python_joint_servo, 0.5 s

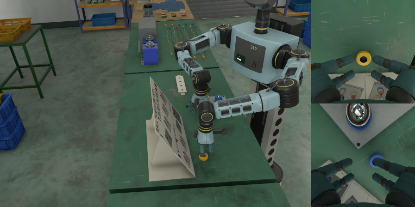R joints 80 12 -88 90 80 -90 -37, 436 24 52, 0 0 -100, -41 91 0, 40, tips 19 -28 112, 19 28 112, -19 27 112, -19 -27 112. L joints 90 36 -104 70 -85 77 94, 572 230 31, -1 -1 -100, 50 87 -1, 33, tips 19 25 109, 19 -25 110, -19 -25 109, -19 25 110. Torso joints 687. Base. Camera 1149 907 889, -38 -74 -56, -87 50 -6
right.servo_j([1.397, 0.215, -1.536, 1.569, 1.400, -1.571, -0.646])
right.gripper.move(0.040)
right.move_thumb(0.019, -0.028, 0.112)
right.move_index(0.019, 0.028, 0.112)
right.move_middle(-0.019, 0.027, 0.112)
right.move_ring(-0.019, -0.027, 0.112)
left.servo_j([1.576, 0.624, -1.817, 1.230, -1.476, 1.344, 1.644])
left.gripper.move(0.033)
left.move_thumb(0.019, 0.025, 0.109)
left.move_index(0.019, -0.025, 0.110)
left.move_middle(-0.019, -0.025, 0.109)
left.move_ring(-0.019, 0.025, 0.110)
torso.move(0.687)
base.move(0.000, 0.000, 0.000)

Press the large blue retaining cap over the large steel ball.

right.servo_j([1.344, 0.058, -1.572, 1.420, 1.345, -1.520, -0.631])
left.servo_j([1.554, 0.611, -1.826, 1.211, -1.493, 1.316, 1.673])
left.move_thumb(0.019, 0.025, 0.110)
left.move_middle(-0.019, -0.024, 0.109)
left.move_ring(-0.019, 0.024, 0.109)
